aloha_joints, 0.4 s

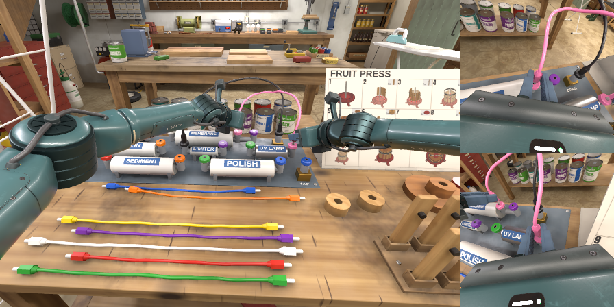R joints 105 41 -119 87 -124 19 55, 684 -172 98, 79 36 -50, 41 -91 -1, 15. L joints 93 7 -105 46 -104 25 32, 767 2 102, 78 -37 -50, -42 -91 1, 16. Torso joints 215. Base. Head 2 33. Camera 116 3 403, 84 3 -55, 3 -100 0
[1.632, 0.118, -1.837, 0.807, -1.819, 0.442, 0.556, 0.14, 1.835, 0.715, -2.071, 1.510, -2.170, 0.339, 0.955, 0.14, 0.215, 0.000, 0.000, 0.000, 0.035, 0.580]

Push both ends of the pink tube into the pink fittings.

[1.608, 0.101, -1.830, 0.773, -1.780, 0.453, 0.506, 0.00, 1.839, 0.710, -2.080, 1.506, -2.152, 0.335, 0.946, 0.00, 0.215, 0.000, 0.000, 0.000, 0.035, 0.580]
